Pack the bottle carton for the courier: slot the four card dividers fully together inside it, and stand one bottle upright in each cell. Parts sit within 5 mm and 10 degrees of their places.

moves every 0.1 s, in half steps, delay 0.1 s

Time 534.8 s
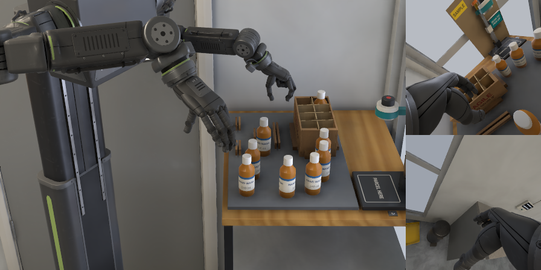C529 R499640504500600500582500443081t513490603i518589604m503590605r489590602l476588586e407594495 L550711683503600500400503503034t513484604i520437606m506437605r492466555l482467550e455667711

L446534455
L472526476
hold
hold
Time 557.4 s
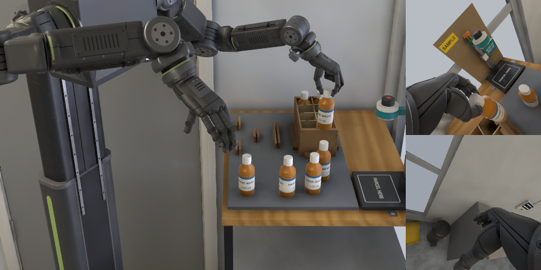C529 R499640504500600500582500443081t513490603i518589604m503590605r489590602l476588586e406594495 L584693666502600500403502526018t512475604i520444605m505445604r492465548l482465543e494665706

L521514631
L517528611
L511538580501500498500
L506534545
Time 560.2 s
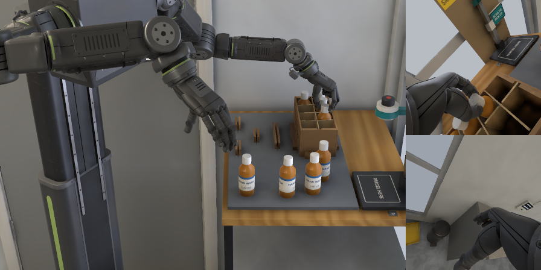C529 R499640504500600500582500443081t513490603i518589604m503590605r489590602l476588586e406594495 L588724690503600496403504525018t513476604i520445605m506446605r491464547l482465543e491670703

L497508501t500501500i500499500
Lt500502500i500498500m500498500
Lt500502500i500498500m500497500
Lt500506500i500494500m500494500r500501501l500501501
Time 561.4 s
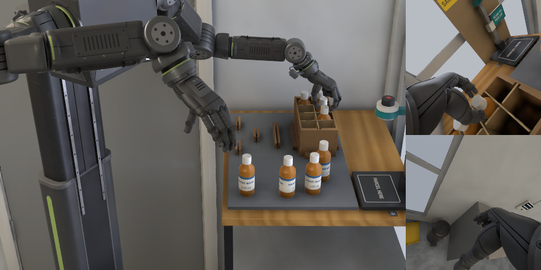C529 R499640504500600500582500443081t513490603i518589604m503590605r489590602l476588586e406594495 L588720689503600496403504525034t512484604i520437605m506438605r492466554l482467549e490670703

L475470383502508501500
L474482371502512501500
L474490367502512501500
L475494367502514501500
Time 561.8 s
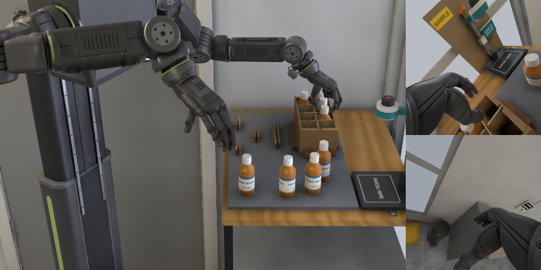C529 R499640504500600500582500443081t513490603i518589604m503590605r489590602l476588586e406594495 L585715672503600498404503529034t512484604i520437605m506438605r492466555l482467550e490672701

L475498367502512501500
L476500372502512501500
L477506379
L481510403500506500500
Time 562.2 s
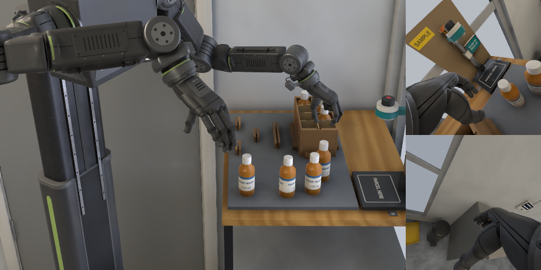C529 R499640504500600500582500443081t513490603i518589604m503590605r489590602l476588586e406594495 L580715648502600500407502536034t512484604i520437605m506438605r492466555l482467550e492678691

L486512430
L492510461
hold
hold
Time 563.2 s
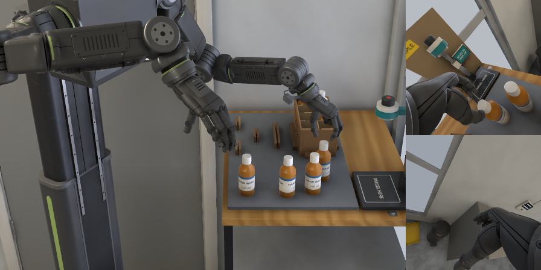C529 R499640504500600500582500443081t513490603i518589604m503590605r489590602l476588586e406594495 L578717636502600499407502538034t512484604i520437605m506438605r492466555l482467550e493680685

hold
hold
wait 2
L499510502
L499524502
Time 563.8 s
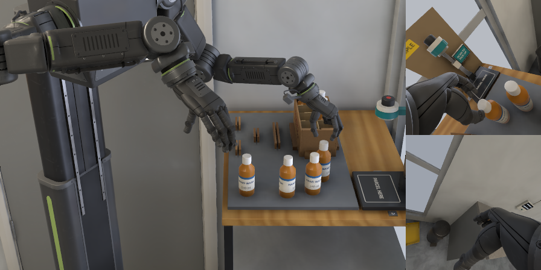C529 R499640504500600500582500443081t513490603i518589604m503590605r489590602l476588586e406594495 L578717637502600499407502538034t512484604i520437605m506438605r492466555l482467550e493680686

L499536502
L499540502t500498501i500503500m499502501
L499534502t500492501i500509500m499508501
L497524501t500496500i500505500m500504500
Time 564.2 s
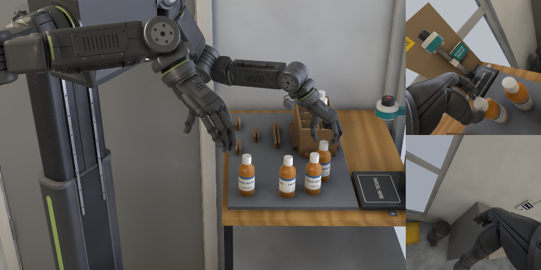C529 R499640504500600500582500443081t513490603i518589604m503590605r489590602l476588586e406594495 L579722637502600499407502538032t512483605i520439605m505439605r492466555l482467550e492681684

L497514501t501492498i499504499m500504499r500500499
Lt500497500i500503500m500503500r500500501
Lt500501500i500505500m500505500
Li500499500
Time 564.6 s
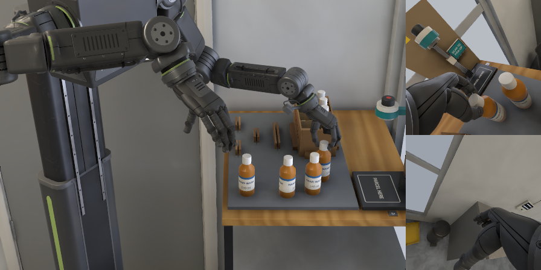C529 R499640504500600500582500443081t513490603i518589604m503590605r489590602l476588586e406594495 L579725637502600499407502538021t513477604i520444605m505444605r492466555l482467550e491681684

Lt501493498i499502499m500501499r500500499
Lt502484495i499503498m500502498r500500497l500500498
L499490502t501488497m500501499l501500498
L497472501i500505499m500504499r500500497
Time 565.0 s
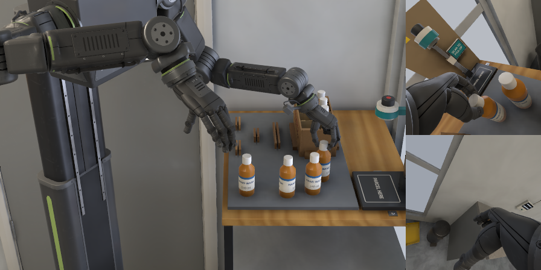C529 R499640504500600500582500443081t513490603i518589604m503590605r489590602l476588586e406594495 L579725637502600499407502538019t513476604i520444605m505445605r492466554l482467549e491681684

L498444504t500490498i499507499m500505498l501499498
L500416509m500506498r500500498
L503394521t501488497i499508498m500506498r500500498l500500498
L508384541t502486496m500507498r500500498l500500498
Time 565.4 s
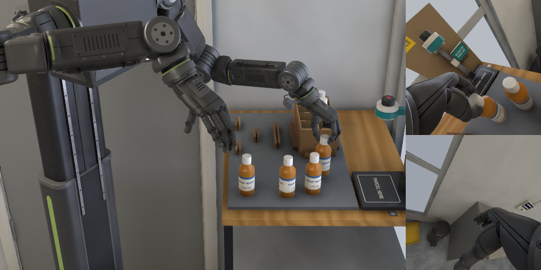C529 R499640504500600500582500443081t513490603i518589604m503590605r489590602l476588586e406594495 L579716638502600499407502538019t512476604i520445605m505445605r492466552l483467547e493679687

L512392565t502484495i499509497m499507497r500500498
L518410590t502483495m499508497r500500498l500500498e519448568
L522436609r500499498l500499498e511440580
L525460622m500507497e502442576
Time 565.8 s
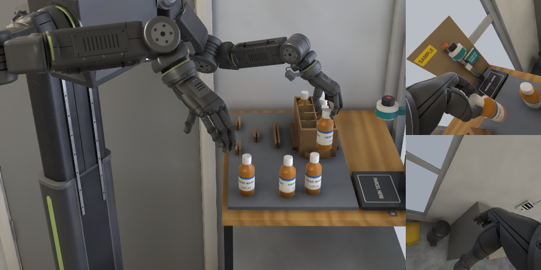C529 R499640504500600500582500443081t513490603i518589604m503590605r489590602l476588586e406594495 L581701646502600499407502538018t512476604i520445605m505446605r492467550l482467545e496675693

L525480626
L524492624
L519504606r500499499l500499499
L515510582
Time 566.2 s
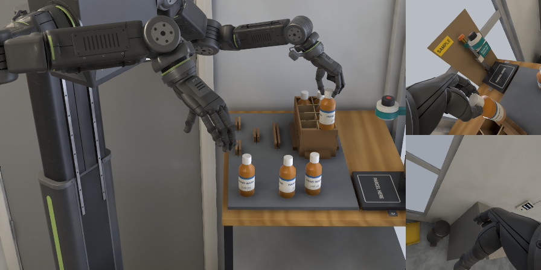C529 R499640504500600500582500443081t513490603i518589604m503590605r489590602l476588586e406594495 L586697668502600499407502538018t513476604i520445605m505446605r492466548l482466543e495665706

L509512553
hold
Lr499499499
hold
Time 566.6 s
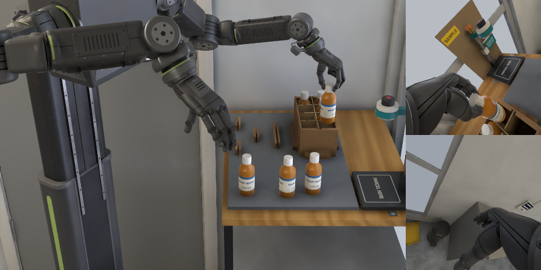C529 R499640504500600500582500443081t513490603i518589604m503590605r489590602l476588586e406594495 L588699677502600499407502538018t513476604i520445605m505446605r492465547l482465542e494664707

hold
hold
hold
hold
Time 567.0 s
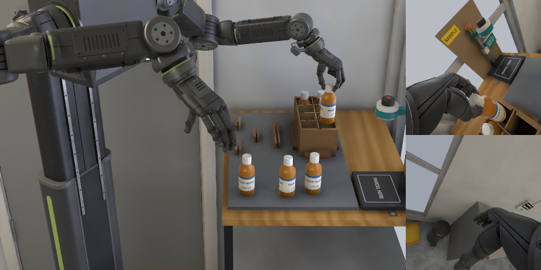C529 R499640504500600500582500443081t513490603i518589604m503590605r489590602l476588586e406594495 L588699677502600499407502538018t513476604i520445605m505446605r491464547l482465542e494664707

L496496498
hold
hold
hold
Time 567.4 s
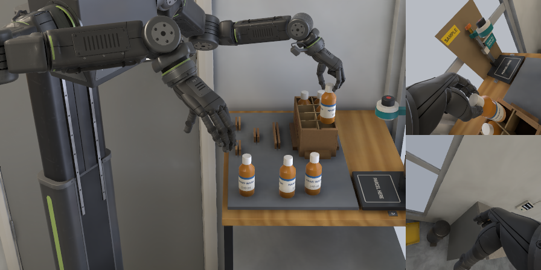C529 R499640504500600500582500443081t513490603i518589604m503590605r489590602l476588586e406594495 L587699677502600499407502538018t513476604i520445605m505446605r491464547l482465542e494664707

L497508501
L497520501497500501500
L497532501
L497542501
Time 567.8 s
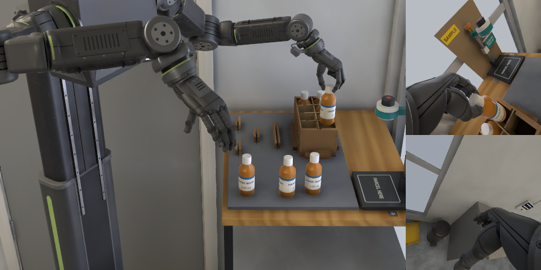C529 R499640504500600500582500443081t513490603i518589604m503590605r489590602l476588586e406594495 L587700677502600499407502538018t513476604i520445605m505446605r491464547l482465542e494665707

L497564501
L498586499
L498598499
L498594499
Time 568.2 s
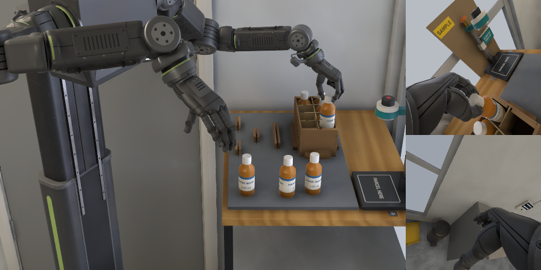C529 R499640504500600500582500443081t513490603i518589604m503590605r489590602l476588586e406594495 L588710677501600498407502538018t513476604i520445605m505446605r491464547l482465542e493667704

L496572500
L496548500t502487496i499507498m500505498
L496524500t501496499i500502499m500502499
L498510499t500501500i500499500m500499500
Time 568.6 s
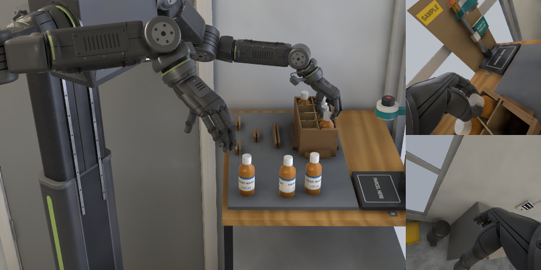C529 R499640504500600500582500443081t513490603i518589604m503590605r489590602l476588586e406594495 L588724677501600498407502538018t513476604i520445605m505446605r491464547l482465542e493671700

L497506501t500501500
Lt500502500i500498500m500498500
Lt500502500i500497500m500497500
Lt500506500i500494500m500494500r500501501l500501501
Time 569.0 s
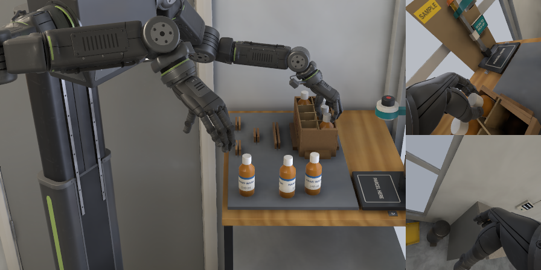C529 R499640504500600500582500443081t513490603i518589604m503590605r489590602l476588586e406594495 L588725677501600498407502538022t513479604i520443605m505444605r491464547l482465542e493671700

Lm500494500l501502502
Lr500502505l500501504
Lr500501504l501502504
L498494499l500501505
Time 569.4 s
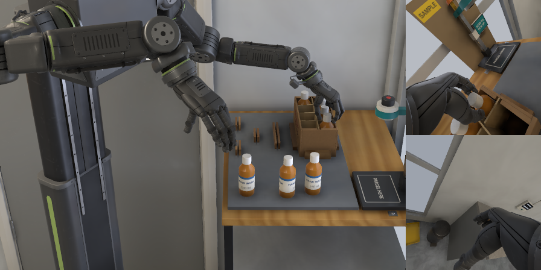C529 R499640504500600500582500443081t513490603i518589604m503590605r489590602l476588586e406594495 L588725677501600498407502538033t512483604i520438605m505438605r491465549l482466544e493671700

L498478499r500500502
L496460494
L486448465r500500502l501500501
L475446431500504500500l501500501
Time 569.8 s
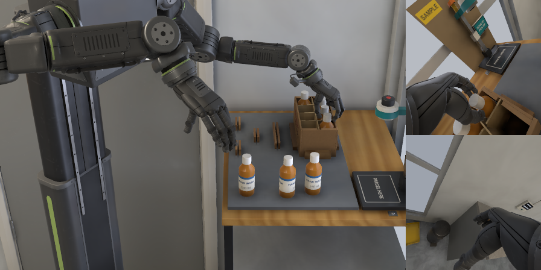C529 R499640504500600500582500443081t513490603i518589604m503590605r489590602l476588586e406594495 L587721676501600498407502538034t512484604i520437605m505438605r491466553l482467549e493670701

L463458395500506500500r500500502
L458472377501510498500
L456484367501512498500
L455492364500514500500r500500501
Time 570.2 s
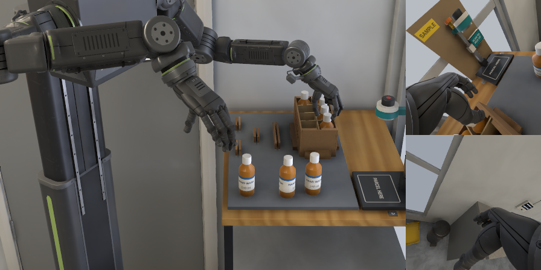C529 R499640504500600500582500443081t513490603i518589604m503590605r489590602l476588586e406594495 L582715660502600499409502541034t512484604i520437605m505438605r491466555l482467550e491674698

L454496362500516500500
L455498364500516500500
L456502367500514500500
L459504375498510499500
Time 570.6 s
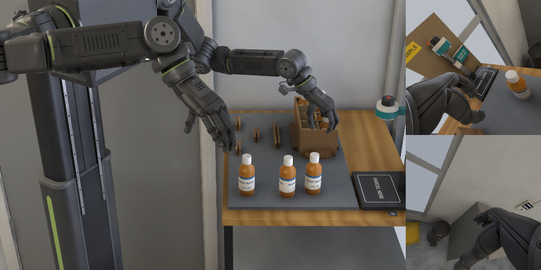C529 R499640504500600500582500443081t513490603i518589604m503590605r489590602l476588586e406594495 L575715638502600499412502548034t512484604i520437605m505438605r491466555l482467550e492678689

L466510398
L475512426498504499500
L484510459500502500500
L491506482
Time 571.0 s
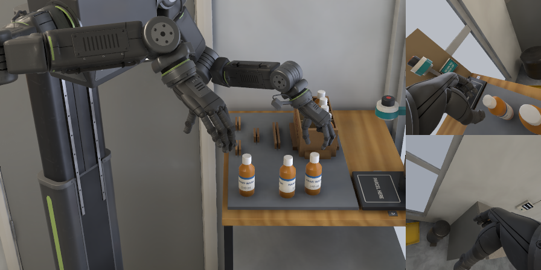C529 R499640504500600500582500443081t513490603i518589604m503590605r489590602l476588586e406594495 L570716623502600499414503551034t512484604i520437605m505438605r491466555l482467550e492682682

hold
hold
hold
hold
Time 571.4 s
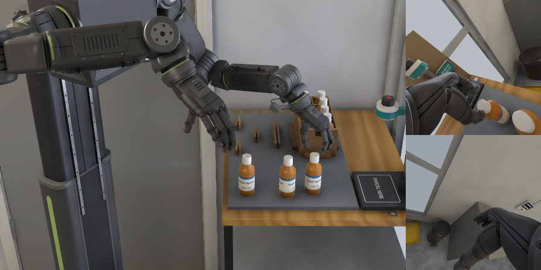C529 R499640504500600500582500443081t513490603i518589604m503590605r489590602l476588586e406594495 L569717620502600499414502552034t512484604i520437605m505438605r491466555l482467550e492682681

hold
hold
L500500504
hold
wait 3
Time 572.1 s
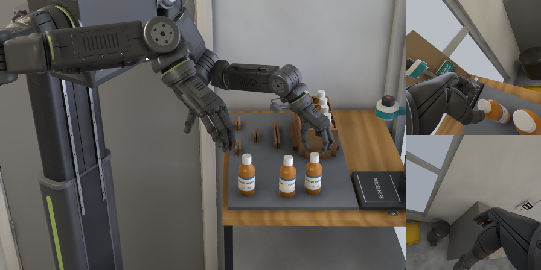C529 R499640504500600500582500443081t513490603i518589604m503590605r489590602l476588586e406594495 L570717621502600499414502552034t512484604i520437605m505438605r491466555l482467550e492682681

L499510502
L501522503
L501534503
L501538503498498499500t500497500i500502500m500502500
L499534502t500492500i500508500m500507500
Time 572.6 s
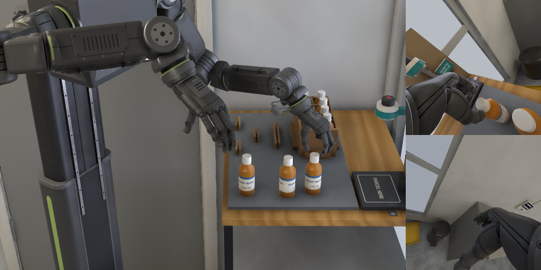C529 R499640504500600500582500443081t513490603i518589604m503590605r489590602l476588586e406594495 L570721621502600499414502552034t512484604i520437605m505438605r491466555l482467550e491683680

L499526502t500496500i500504500m500504500
L497514501500500500500t500494499i499503500r500500499
Lt501488497i499505499m500505499r500500497l500500498
Lt502482495i499508498m500508498
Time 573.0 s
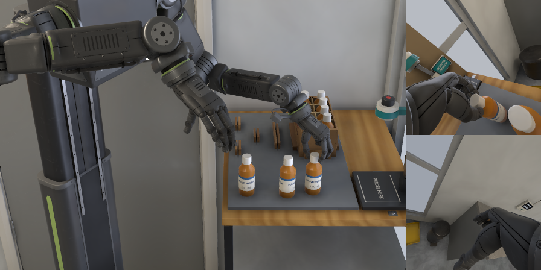C529 R499640504500600500582500443081t513490603i518589604m503590605r489590602l476588586e406594495 L570725621502600499414503551024t513479604i520443605m505442605r491466555l482467550e490683680

Li499508498l501500498
Li499510498m500506498r500500498l501499498
Lt501491498i499508498m500503499r500500498
Lr500500498l500500498
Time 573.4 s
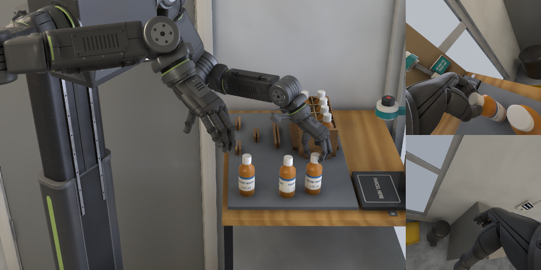C529 R499640504500600500582500443081t513490603i518589604m503590605r489590602l476588586e406594495 L570725621502600499414502551018t513475604i520443605m505445604r492466552l483467547e490683680

Li499507498r500500498l500500498
L499488502r500500498
L499472502
L501444507r500499498l500499498
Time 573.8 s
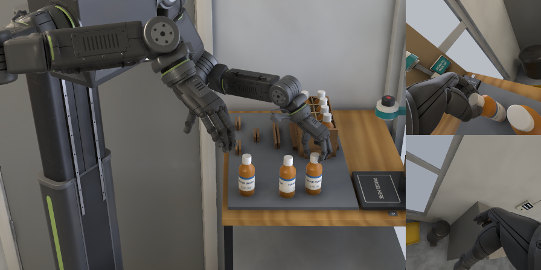C529 R499640504500600500582500443081t513490603i518589604m503590605r489590602l476588586e406594495 L570725621502600499414502551018t512475604i520444605m505445604r492466549l482467545e490683680

L501414518500498500500
L501396540500494500500e513484528
L501394569500490500500t502488496i499507498m500504498r500499499l500499499e509476546
L502406596500486500500t503486496i499508498e509460577
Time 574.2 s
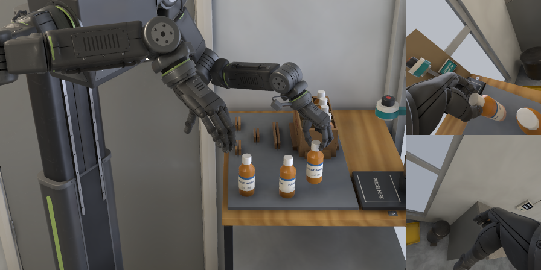C529 R499640504500600500582500443081t513490603i518589604m503590605r489590602l476588586e406594495 L570712624502600499413502550018t512475604i520444605m505445604r492465548l482466543e492681685

L504424616500484500500t503484495i498509497m500505498e506440602
L507442629500480500500r500499499e498432609
L508458636500478500500t502484495i498511497m500506498e481440593
L507470638500476500500
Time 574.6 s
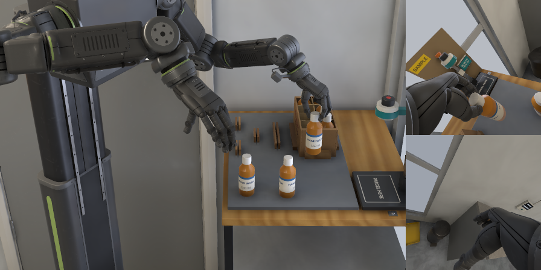C529 R499640504500600500582500443081t513490603i518589604m503590605r489590602l476588586e406594495 L571701640502600499410503542018t513475604i520443605m505446604r492464547l482465543e492674697

L506480639500476500500
L506488639500476500500
L507494642502476501500
L507498642502478501500
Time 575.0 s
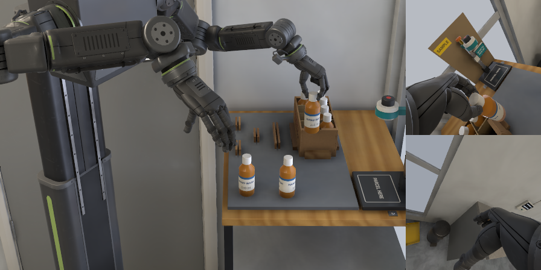C529 R499640504500600500582500443081t513490603i518589604m503590605r489590602l476588586e406594495 L573697662503600498405503530017t513475604i520444605m505446604r492464547l482465543e486667708

L508500645502480501500
L507502642502482501500
L507504638502486501500
L504508619501490498500
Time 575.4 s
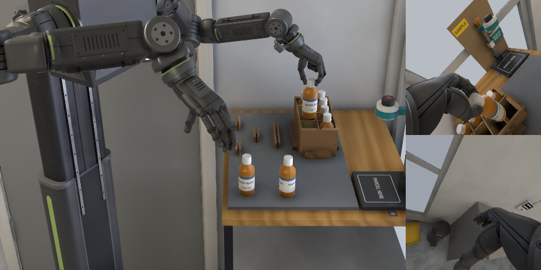C529 R499640504500600500582500443081t513490603i518589604m503590605r489590602l476588586e406594495 L575697688502600499402502518017t513475604i520444605m505446604r492464547l482465543e479664713

L503512594
L500512562
hold
hold
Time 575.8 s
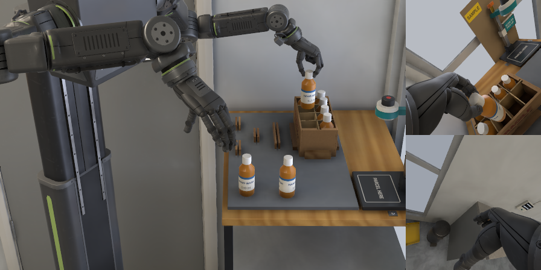C529 R499640504500600500582500443081t513490603i518589604m503590605r489590602l476588586e406594495 L576699703503600499401503515017t513475604i520444605m505446604r492464547l482465543e478662715

hold
hold
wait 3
L496498498
hold
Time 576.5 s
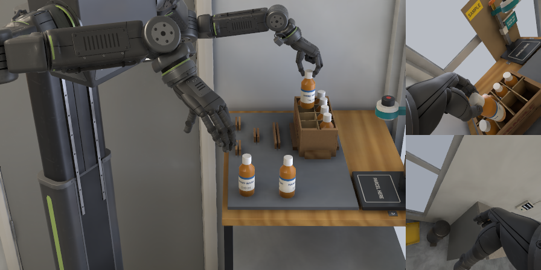C529 R499640504500600500582500443081t513490603i518589604m503590605r489590602l476588586e406594495 L576699704503600499401503515017t513475604i520444605m505446604r492464547l482465543e478662715

hold
L496504500499500502500
L495514502498500504500
L495528502
L496540500
